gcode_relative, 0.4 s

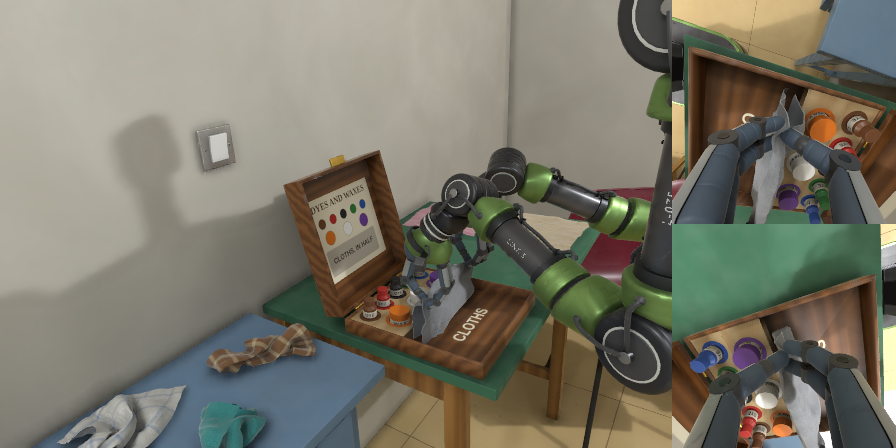R 464 -106 883, 6 0 -100, -97 22 -6, 0, tips 0 -3 142, 12 8 145, -12 6 145. L 465 98 883, 6 0 -100, 98 20 6, 0, tips 0 5 141, 12 -8 144, -12 -9 145. Base. Camera 62 819 1357, 61 -71 -34, -78 -62 -10

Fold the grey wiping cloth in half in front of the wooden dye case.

T1 G91 G1 X-16.6 Y-0.1 Z-13.9 A0.0 B-2.0 C0.0 S0.0
T2 G91 G1 X-16.4 Y0.0 Z-14.3 A-0.3 B-2.5 C0.0 S0.0
